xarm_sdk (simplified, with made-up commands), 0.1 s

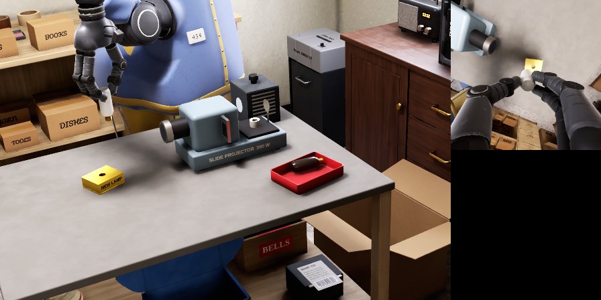R 468 -688 248, 1 0 -100, 2 -100 0, 19, tips 0 -21 176, 15 20 177, -15 22 178. Camera 1771 -1644 824, -63 65 -43, 74 66 -8
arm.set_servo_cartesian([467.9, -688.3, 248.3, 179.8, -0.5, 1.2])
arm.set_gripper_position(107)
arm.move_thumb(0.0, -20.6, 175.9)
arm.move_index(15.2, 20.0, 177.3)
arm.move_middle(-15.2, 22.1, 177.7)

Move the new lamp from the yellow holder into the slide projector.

arm.set_servo_cartesian([488.5, -642.2, 258.1, 180.0, -0.3, 7.5])
arm.set_gripper_position(26)
arm.move_thumb(0.0, 1.1, 166.5)
arm.move_index(15.2, 3.6, 170.9)
arm.move_middle(-15.2, 3.6, 171.2)
